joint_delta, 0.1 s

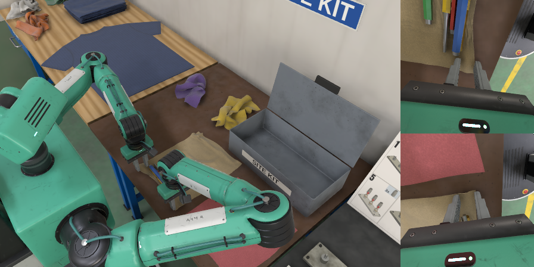R joints 106 36 -114 136 -91 71 9, 371 -121 17, -1 -1 -100, -100 2 1, 28. L joints 88 36 -96 136 83 -87 11, 363 100 17, 1 0 -100, -100 1 -1, 26. Torso joints 503. Base. Camera 49 -682 1012, 43 56 -71, 78 -62 -2

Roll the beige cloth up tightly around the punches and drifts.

R497499498500495499502500 L498500499498497501499500 B500500500
